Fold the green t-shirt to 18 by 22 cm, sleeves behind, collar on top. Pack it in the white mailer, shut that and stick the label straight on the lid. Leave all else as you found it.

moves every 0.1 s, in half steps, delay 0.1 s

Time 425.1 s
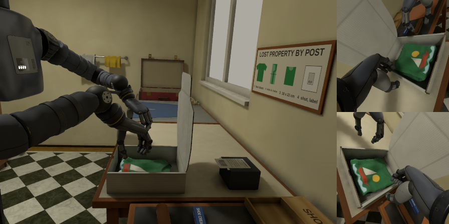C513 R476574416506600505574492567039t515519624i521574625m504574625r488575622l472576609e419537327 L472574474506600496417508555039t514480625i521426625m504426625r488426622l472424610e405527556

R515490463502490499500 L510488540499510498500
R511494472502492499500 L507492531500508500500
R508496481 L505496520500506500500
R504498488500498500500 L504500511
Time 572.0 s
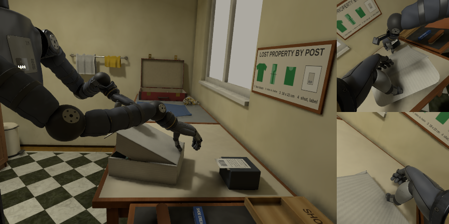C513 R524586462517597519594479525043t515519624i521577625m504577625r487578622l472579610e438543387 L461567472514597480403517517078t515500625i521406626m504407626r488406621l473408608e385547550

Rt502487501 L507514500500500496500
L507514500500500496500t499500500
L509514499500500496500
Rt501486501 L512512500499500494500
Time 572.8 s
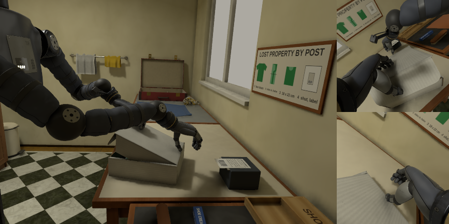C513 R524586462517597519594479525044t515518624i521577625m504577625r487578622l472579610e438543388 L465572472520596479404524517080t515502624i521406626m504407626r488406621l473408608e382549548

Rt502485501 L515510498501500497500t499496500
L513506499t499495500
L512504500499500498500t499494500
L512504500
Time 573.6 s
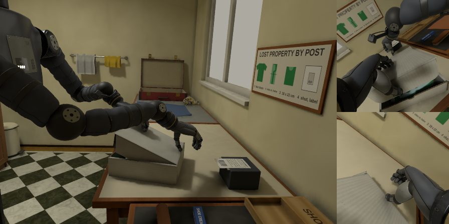C513 R524585462517597519594479525044t515518625i521577625m504577625r487578622l472579610e438542388 L468574471522595478405526517080t515501624i521406626m504407626r488406621l473408608e383550547

hold
R496520500t503484499
Rt503484500 L503502501499500498500t499493501
L503504501
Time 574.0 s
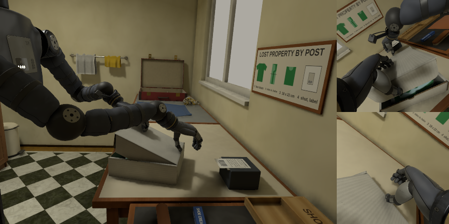C513 R524586462517597519594479525045t515517624i521577625m504577625r487578622l472579610e438543388 L468574471522595478405526517079t515501624i521406626m504407626r488406621l473408608e383550547

L501508502500500496500
R496520500 L501510502499500494500
L499514503499500494500
Rt502485500 L499516503499500491500
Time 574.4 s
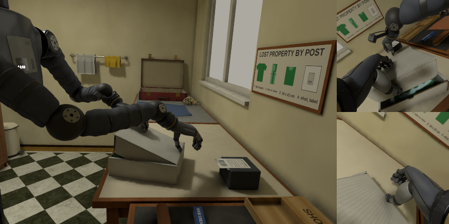C513 R524586462517597519594478525045t515517624i521577625m504577625r487578622l472579610e438543388 L468575471525594478406529517078t515499625i521406626m504407626r488406621l473408608e381551547

Rt502485501 L498518501499498491500
Rt502486501 L498518501498498492500t499495500
R497520502 L499518503498500492500
L499518503499500491500
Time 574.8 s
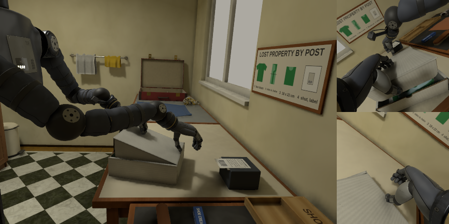C513 R524586462517597519594479525045t515517624i521577625m504577625r487578622l472579610e438543388 L467578471530593477407534516077t514499625i521406626m504407626r488406621l473408608e376552546

R496522500 L499516503499500491500
Rt503487500 L501514502498500492500
L501512502499500494500
R496520500 L501510502499500494500t500496501
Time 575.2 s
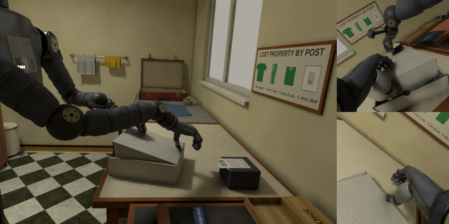C513 R524586462517597519594479525045t515517624i521577625m504577625r487578622l472579610e438543388 L466581471535590476410540516077t515499624i521406626m504407626r488406621l473408608e371554545

L501508502
L501504502
R497520502 L497500502t500497500
L492500502
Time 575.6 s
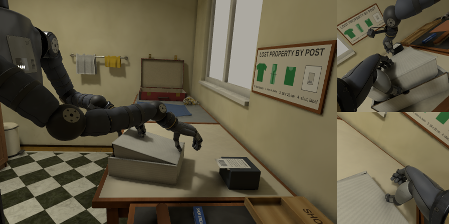C513 R524586462517597519594479525045t515517624i521577625m504577625r487578622l472579610e438543388 L466583471538589476411542516077t515499625i521406626m504407626r488406621l473408608e369554544

L490500503
Rt502488501 L489500504501500497500
R496520500 L486502504
L485504502499500498500t500501500
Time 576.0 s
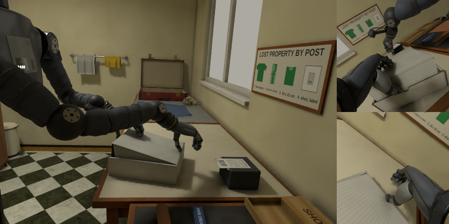C513 R524586462517597519594479525046t515516624i521577625m504577625r487578622l472579610e438542388 L463583472538589476411543516076t515497625i521406626m504407626r488406621l473408608e366554545

L489504504498500497500t500503500
L492506502
hold
Rt502488501 L500504500500500500500
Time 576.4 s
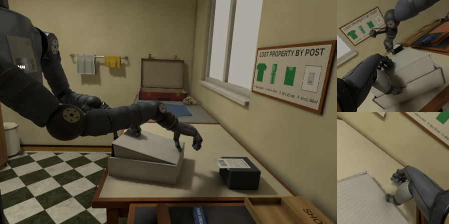C513 R524586462517597519594479525045t515517624i521577625m504577625r487578622l472579610e438543388 L461583472540588475412545516078t515499625i521406626m504405626r488406621l473408608e362553545

hold
Lm500503500
L501502502
L501504502m500504500
L499508503
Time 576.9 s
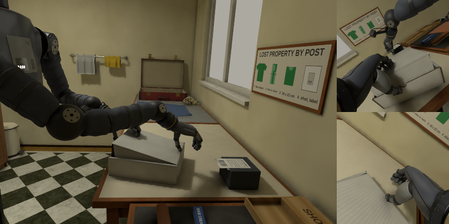C513 R524586462517597519594479525045t515517624i521577625m504577625r487578622l472579610e438543388 L460583472541588475412545516079t515499625i521406626m504405625r488406621l473407608e361553545

L498512501
L498512501m499504500
L499510503
L501510502
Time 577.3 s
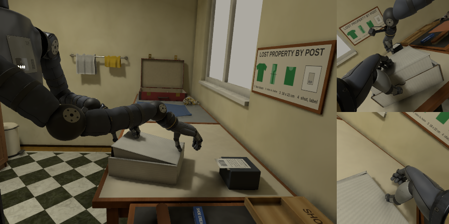C513 R524586462517597519594479525045t515517624i521577625m504577625r487578622l472579610e438543388 L460585473541588475412545516078t515499625i521406626m504406625r488406621l473407608e360554544

L501512502
L500512500
Rt502489500 L500510500m500503500
L501510502
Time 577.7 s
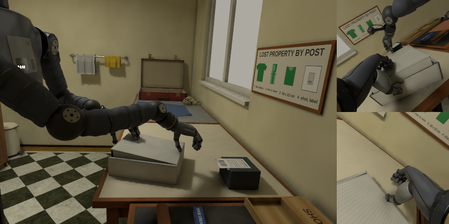C513 R524586462517597519594479525045t515517624i521577625m504577625r487578622l472579610e438543388 L459587473541588475412545516078t515499625i521406626m503407625r488406621l473407608e359554543

L499512503
L498512501m501502500
L500512500e500500500
L500512500
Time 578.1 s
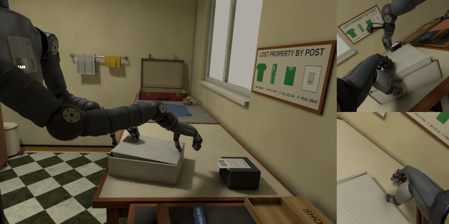C513 R524586462517597519594479525045t515517624i521577625m504577625r487578622l472579610e438543388 L459589473541588475412545516078t515499625i521406626m504407625r488406621l473407608e358555543

L501512502
L501512502
L501512502
L502512499
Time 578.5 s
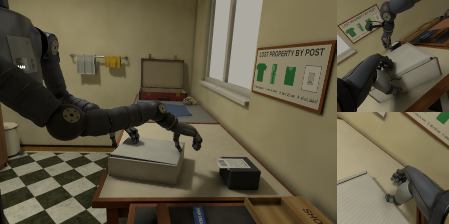C513 R524586462517597519594479526045t515517624i521577625m504577625r487578622l472579610e438543388 L459591473541588475412545516078t515499625i521406626m505407625r488406621l473407608e358555542

L502512499m500502500
L500512500
Rt503490501 L501512502m500501500
L503512501
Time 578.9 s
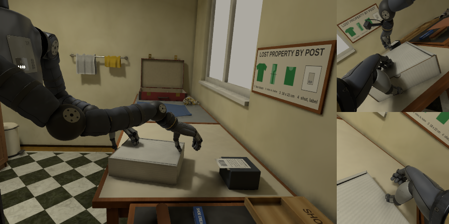C513 R524586462517597519594479526045t515517624i521577625m504577625r487578622l472579610e438543388 L459593473541588475412545516078t515499625i521406626m504407625r488406621l473407608e357555541

L502510499
hold
R498520501
hold
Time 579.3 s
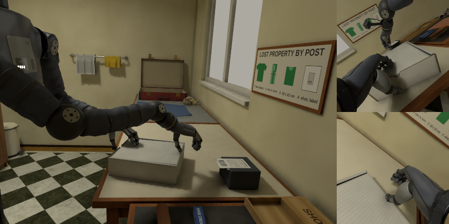C513 R524586462517597519594479526045t515517624i521577625m504577625r487578622l472579610e438543388 L459594473542588475413546516078t515499625i521406626m504406624r488406621l473407608e356556540

hold
R497512499 L501498502
R497502499500502500500 L501486502499500505500m500503501
R498488501501502497500 L501470502497500507500
R498474501501504495500 L502458503497500507500m500500501
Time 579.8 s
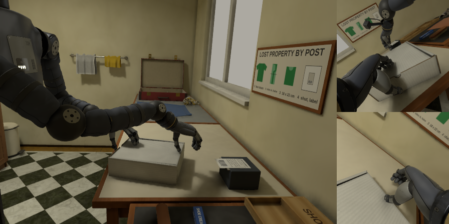C513 R524586462517597518595479525051t517511625i521577625m504577625r487578622l472579610e438543388 L459592473540588475411544515077t515499625i521406626m504408625r488406621l473407608e357555542

R501464497500504493500t499503500 L504454507496502509500m500498500
R500466493499504491500t498508500 L510458513493502511500
R503472489499504491500t498508499 L523460526492500514500
R503476486499504491500 L533464536491500517500
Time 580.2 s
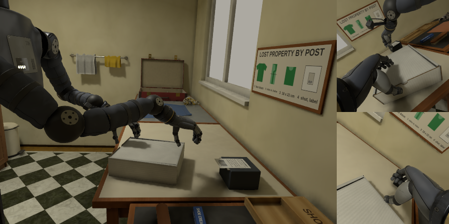C513 R524579461523596518594474522049t516513625i521577625m504577625r487578622l472579610e437543386 L460583475533590471409538514078t515499625i521406626m504407625r488406621l473407608e363550549

R503480482499506491500 L542470542491502520500
R505482478498506489500t499501500 L547478547489502521500
R505486478498504489500 L546486545488500519500
R505488478499504491500 L544494541490500518500
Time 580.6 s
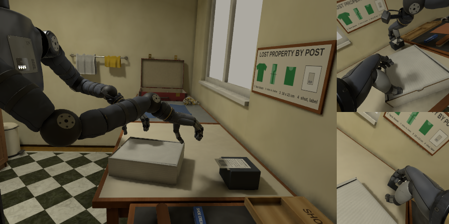C513 R525574457531594516592467519046t515516624i521577625m504577625r487578622l472579610e437545383 L469577484519591464404525513078t515499625i521406626m504407625r488406621l473407608e375538558

R506490475499506491500 L546502542491502517500
R506490475499506491500 L550506544491500517500
R509494476498504492500e500500481 L551512546491500517500
R511494475498504492500 L550516544491500517500
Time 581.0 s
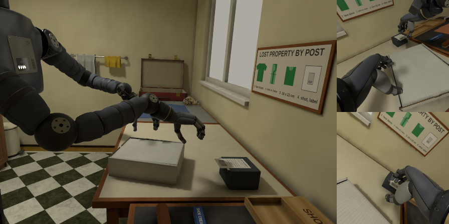C513 R527572451538592513590460516045t515516624i521577625m504577625r487578622l472579610e435546378 L480578495506590457401512512078t515499625i521406626m504407625r488406621l473407608e386530562

R510494473500504493500 L548518537492500514500
R506494475500504493500 L543518528493500511500
R506494475500504493500 L533522520495500510500
R505496478499504494500 L525526511495500508500
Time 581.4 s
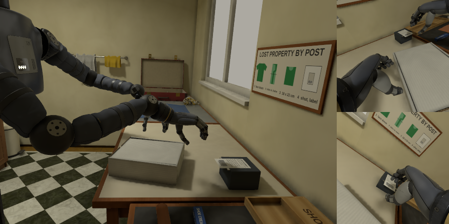C513 R529570446543590512589456513045t515516624i521577625m504577625r487578622l472579610e435547376 L489582501498588453401504512078t515499625i521406626m504407625r488406621l473407608e392530560

R505496481499504494500 L518538503497500507500
R504494484499504494500 L516548500498500504500
R505496485500502496500 L511552496499500503500
R503498486500502496500 L506550494499500503500
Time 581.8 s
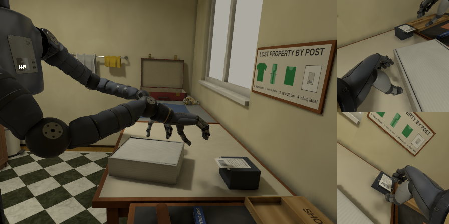C513 R530569442547588510587452511045t515516624i521577625m504577625r487578622l472579610e434548373 L493592502493587451401499512078t515499625i521406626m504407625r488406621l473407608e398536554

R501500490 L503540493e509512488
R499500494 L501528495
L501512497
hold
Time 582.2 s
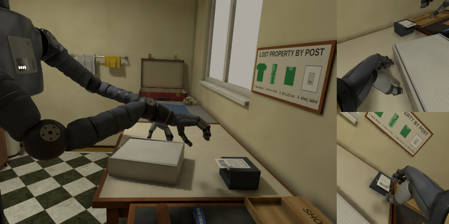C513 R531569440548587510586451511045t515516624i521577625m504577625r487578622l472579610e433549372 L493598500493586450401498512078t515499625i521406626m504407625r488406621l473407608e399538552

hold
L500500500
hold
L501498497
L499496494
L497494490499500498500
L496494489501500497500
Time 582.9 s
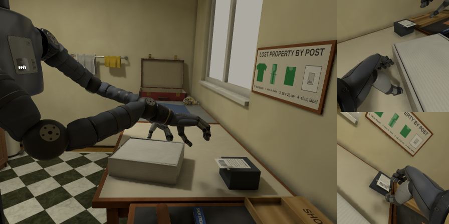C513 R531569440548587510586451511045t515516624i521577625m504577625r487578622l472579610e433549372 L493598500493587450401499512078t515499625i521406626m504407625r488406621l473407608e399538552

L495494484501500497500
L494496483499498498500
L493498481499496498500
L490500480500494500500
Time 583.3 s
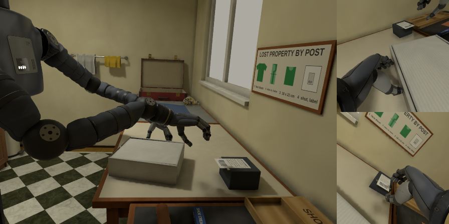C513 R531569440548587510586451511045t515516624i521577625m504577625r487578622l472579610e433549372 L492597497495587450401500511078t514499625i521406626m504407625r488406621l473407608e398538552

L488500479500492500500
L489500481500490500500
L490500480500492500500
L490500480500494500500t502501500
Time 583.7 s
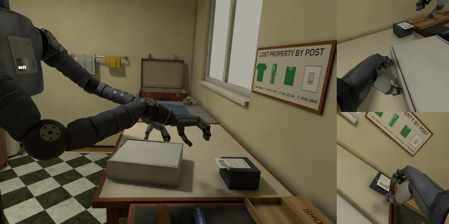C513 R531569440548587510586451511045t515516624i521577625m504577625r487578622l472579610e433549372 L490597493498587450400500506078t514499625i521406626m504407625r488406621l473407608e396539552

R502500499 L490500480500492500500
L490500480500492500500t503501500
L490500480500494500500t503500500
L490500480500494500500
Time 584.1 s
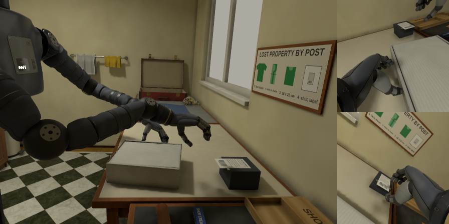C513 R531569440548587510586451511045t515516624i521577625m504577625r487578622l472579610e433548372 L488597488500587450400500500079t514500624i521406626m504407625r488406621l473407608e394542551

L490500480500492500500
L491500482500492500500
L490500480500494500500
L490500480500494500500t502499500
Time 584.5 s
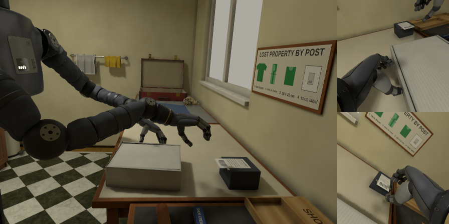C513 R531569440548587510586451511045t515516624i521577625m504577625r487578622l472579610e433548372 L486597485503587450400500495079t515500624i521406626m504407625r488406621l473407608e393544550

L490500480500492500500
L491500482500492500500
L492500484500494500500
L493500485500494500500
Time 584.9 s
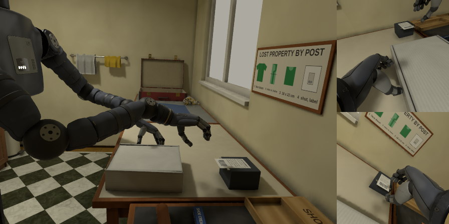C513 R531569440548587510586451511045t515516624i521577625m504577625r487578622l472579610e433548372 L484597480506587450401501490078t515499624i521406626m504407625r488406621l473407608e390549546

L494500487e499504494
L497500490500498500500
L498500497t502501500
hold
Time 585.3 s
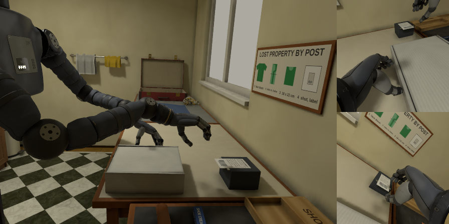C513 R531569440548587510586451511045t515516624i521577625m504577625r487578622l472579610e433548372 L483597478507587450401500487078t515499624i521406626m504407625r488406621l473407608e390549546

hold
R500498500499500498500 L499494505
L500486512502502499500t500501500
R503500501501502497500 L501478521503506501500t499500500
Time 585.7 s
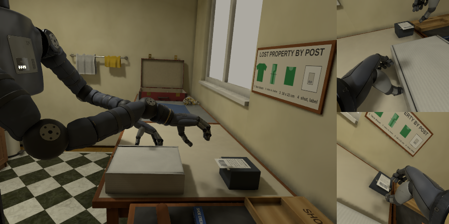C513 R531569440549587509586450511045t515516624i521577625m504577625r487578622l472579610e433548372 L483597478507587450401500487078t517500624i521406626m504407625r488406621l473407608e390549546

R505500501501502497500 L503472524503508501500t498500500
R505500501500502496500 L504466526506510499500
R507498500500502493500 L506464522509514499500
R504498500 L509462518509518499500
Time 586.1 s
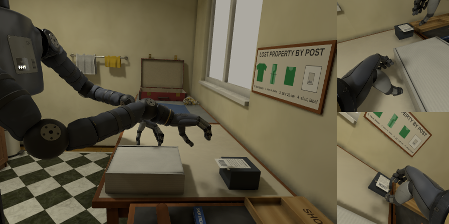C513 R532569440551586509585448510045t515516624i521577625m504577625r487578622l472579610e433549373 L484591483504588453400501493079t515500624i521406626m504407625r488406621l473407608e391543551

R506498499500502496500 L511462514509520499500
R507498500500502496500 L513464513511520498500
R505500501500502496500 L514464512511522498500
R506498499500502496500 L515466510511522498500
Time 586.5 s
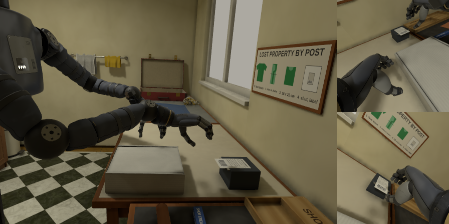C513 R533569440554584508583445509045t515516624i521577625m504577625r487578622l472579610e433549374 L486583487499591459400502507079t515500624i521406626m504407625r488406621l473407608e396536555

R506498499499502494500 L514468508511522498500
R505498501 L514468508511522498500
R505500501500502496500 L512468509512522500500
R505498501501502495500 L511468507511522498500
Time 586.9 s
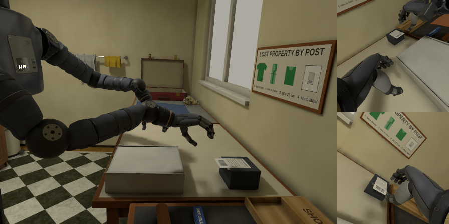C513 R535568440557582507581442508045t515516624i521577625m504577625r487578622l472579610e432549375 L489576490494594468403502524079t515500624i521406626m504407625r488406621l473407608e401531555

R505500501501502495500 L512470504511520498500
R506498499500502496500 L512472504511520498500
R506498499500502496500 L512472504511520498500
R506498499500502496500 L512472504511520498500
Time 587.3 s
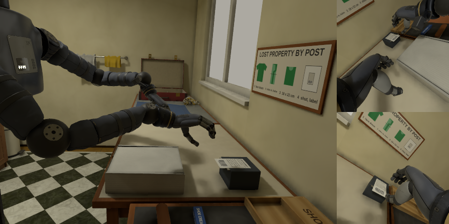C513 R536568440560580506579439506045t515516624i521577625m504577625r487578622l472579610e432550377 L491569491491597477408501539079t515500624i521406626m504407625r488406621l473407608e406528555

R505500501500500496500 L511472503511520498500
R504500502500500496500 L511476503511518498500
R503498501500502496500 L508480502509516499500
R503500501 L505486501506512499500
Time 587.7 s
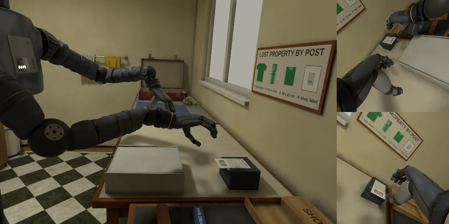C513 R538568441563577506577437506045t515516624i521577625m504577625r487578622l472579610e432550378 L494564492489598486415498552079t515500624i521406626m504407625r488406621l473407608e411525553

R503500501 L504490500504508500500
R502498499499500498500 L503496501503504501500
hold
L500500500
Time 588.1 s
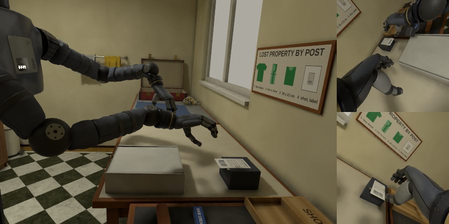C513 R538568441564576505576436506045t515516624i521577625m504577625r487578622l472579610e432550378 L495561493489599491419496558079t515500624i521406626m504407625r488406621l473407608e414524552

hold
R498502501
R500510500e502508496 L500510500e499506503
R500526500e504524495 L500526500e499522503
R502540499e502538499 L500540500e498540501
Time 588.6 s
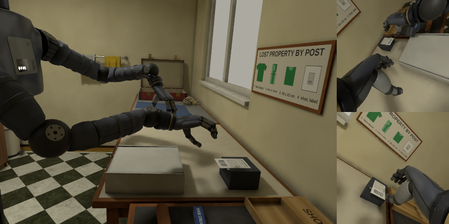C513 R538569440564576505576435506045t515516624i521577625m504577625r487578622l472579610e432550378 L495563493489599491419496558079t515500624i521406626m504407625r488406621l473407608e414524552

R500548500e498544501 L500548500e499546498
R498550501e497544502 L500550500e499544498
R498544501e498540501 L500544500e500540500
R500530500e503536498 L499530498e501536502
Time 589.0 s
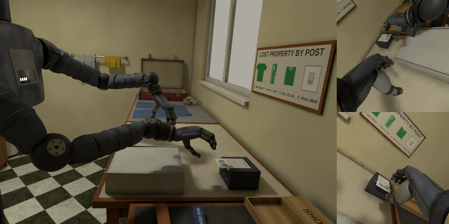C513 R538581441564576505576435506045t515516624i521577625m504577625r487578622l472579610e432561378 L495575493489599491419496558079t515500624i521406626m504407625r488406621l473407608e413535552

Re503524498 L499512498e501522502
hold
L500498500
hold
